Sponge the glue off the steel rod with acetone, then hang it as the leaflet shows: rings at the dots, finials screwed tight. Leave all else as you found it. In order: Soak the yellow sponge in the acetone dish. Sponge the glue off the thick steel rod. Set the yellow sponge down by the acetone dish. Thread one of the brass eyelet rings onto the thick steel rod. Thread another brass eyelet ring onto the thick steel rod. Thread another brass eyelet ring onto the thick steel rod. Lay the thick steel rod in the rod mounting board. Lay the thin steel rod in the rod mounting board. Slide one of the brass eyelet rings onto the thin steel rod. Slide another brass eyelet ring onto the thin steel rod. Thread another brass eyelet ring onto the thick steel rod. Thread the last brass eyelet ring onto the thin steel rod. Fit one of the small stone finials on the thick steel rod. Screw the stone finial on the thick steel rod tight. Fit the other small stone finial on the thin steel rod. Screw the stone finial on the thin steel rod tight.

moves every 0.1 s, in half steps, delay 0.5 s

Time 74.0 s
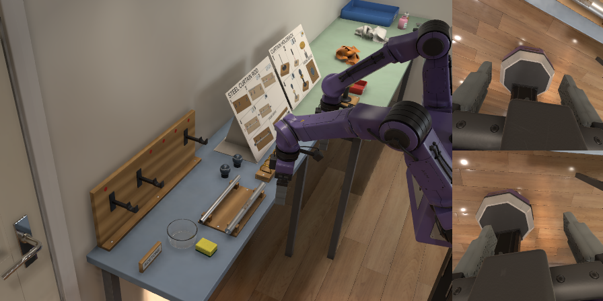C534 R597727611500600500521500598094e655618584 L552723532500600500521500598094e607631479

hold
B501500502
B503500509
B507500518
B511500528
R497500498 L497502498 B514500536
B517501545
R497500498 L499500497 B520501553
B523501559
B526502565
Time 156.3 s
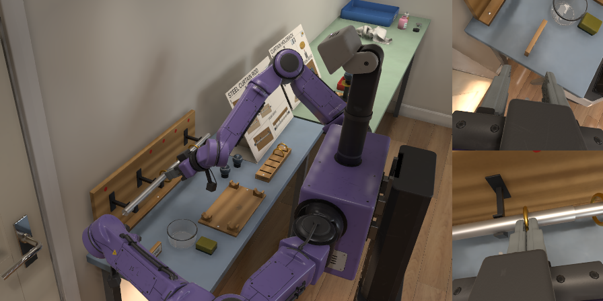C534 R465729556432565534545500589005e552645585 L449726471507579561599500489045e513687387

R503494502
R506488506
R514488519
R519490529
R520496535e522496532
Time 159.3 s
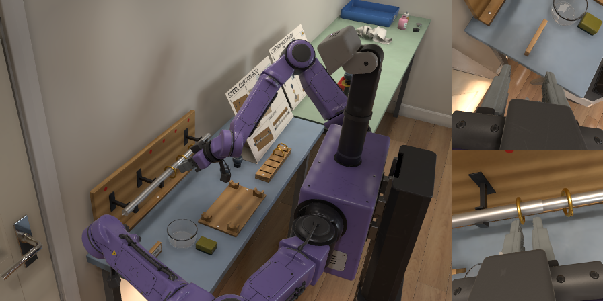C534 R475724561433566534545500589016e561640592 L449726471507579561599500489045e513687387

R635534622481502463500e676610582
R630532621483500464500e673640566
R614530603484500467500e650670550
R594526583486498471500e612716534
R580524568488498475500e575732510
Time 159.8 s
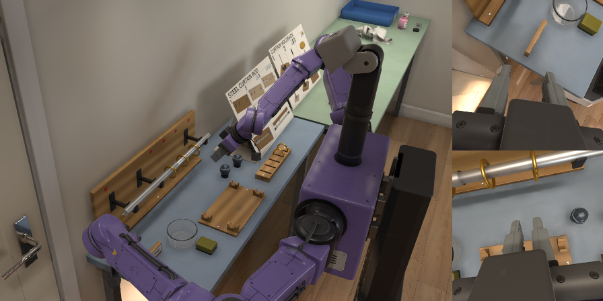C534 R504728584449582526545500589016e588643614 L449726471507579561599500489045e513687387

R581524574491498474508e559716484
R601526594488500471500e562664462
R620528615486502467500e566612453
R635530625486502464500e564572451
R633534621486502464500e554546459
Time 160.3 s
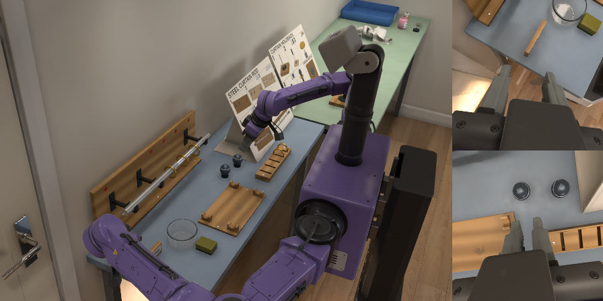C534 R525732604466593516545501589016e621674628 L449726471507579561599500489045e513687387

R620544608486500467500e540532466
R593550584489500473500
R557554551
R529546525
R512530508
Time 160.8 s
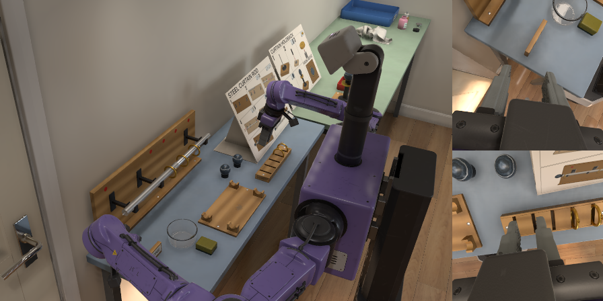C534 R548738625486599506545501589024e634708622 L449726471507579561599500489045e513687387

hold
hold
hold
R499516502
R499530502
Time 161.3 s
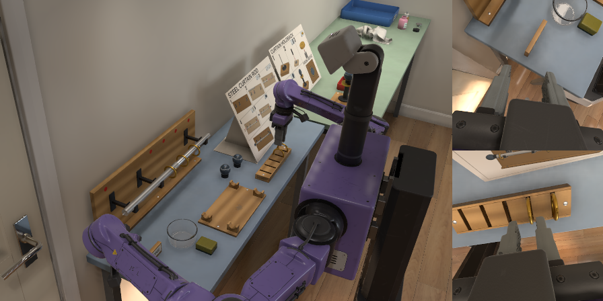C534 R562747638499600499545501589024e640715616 L449726471507579561599500489045e513687387

R499542502
R500542500e497528486
R500530500e498522489
Re498516492
R500506500
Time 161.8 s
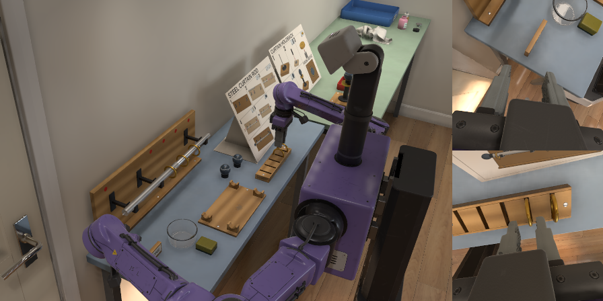C534 R562749638500600500545500589024e640715615 L449726471507579561599500489045e513687387

hold
hold
R500500500500500500476
hold
hold
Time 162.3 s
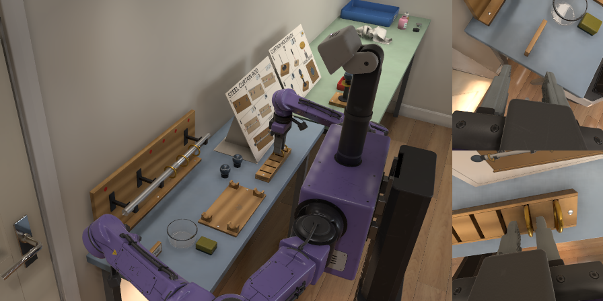C534 R562756639500600500545500589024e640719613 L449726471507579561599500489045e513687387

hold
hold
hold
R500486500
R498468499
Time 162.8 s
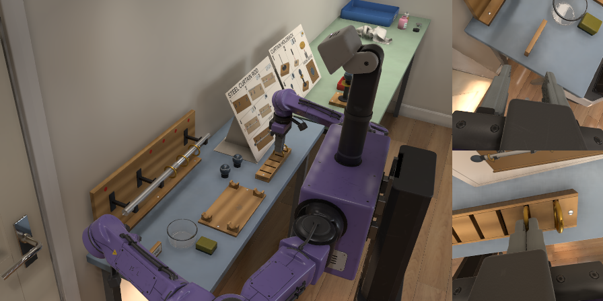C534 R562756639500600500545500589005e640720613 L449726471507579561599500489045e513687387

R491442489502500501500
R478426471502500504500e495456525
R453428437507500512500e489466524
R428442403509500518500e478472526
R410458379510500524500
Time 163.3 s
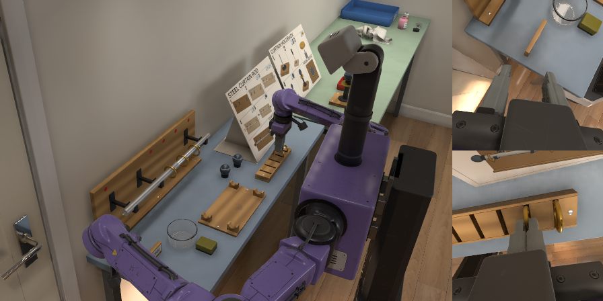C534 R562755639500600500545500589005e640720613 L449726471507579561599500489045e513687387

R401466368511500527500e459434543
R397468363511500527500
R397468363513498528500
R398468361512498529500
R398470361512498529500e376302523
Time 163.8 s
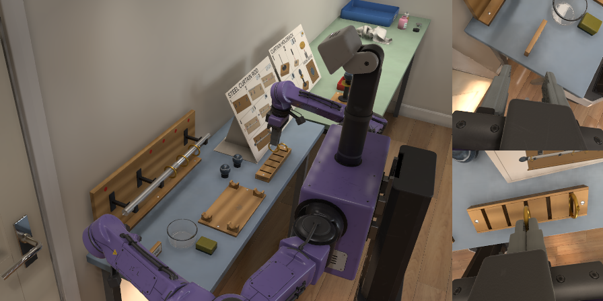C534 R554742628494600504545499589005e638712618 L449726471507579561599500489045e513687387

R396472360510498528500e351302496
R396476358508498527500e329318464
R395480355507496526500e321344437
R395484355507496526500e323376415
R395486355506496523500e329406399
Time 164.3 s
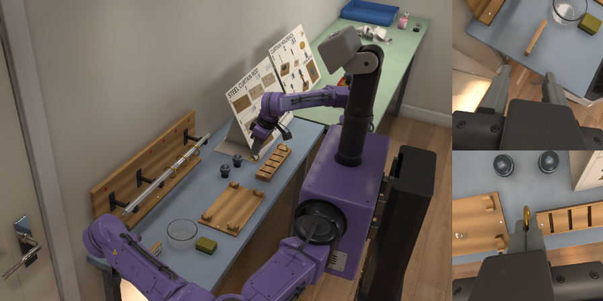C534 R534736601476596514546498589005e625689628 L449726471507579561599500489045e513687387

R394488354506496523500e338432386
R395490352504496522500e351454378
R395492352504494522500e364472372
R396494353504494522500e379486368
R395492355504496522500e393500365
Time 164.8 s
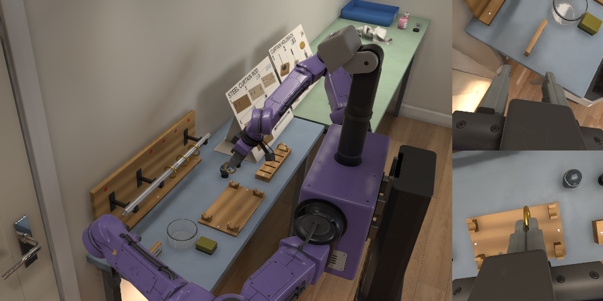C534 R513731574460589521546499589005e592652621 L449726471507579561599500489045e513687387

R395492355504496522500e405512361
R394492356506496523500e418522360
R396492358506496523500e428534363
R396490358506496523500e434552369
R396490358504496522500e443564370
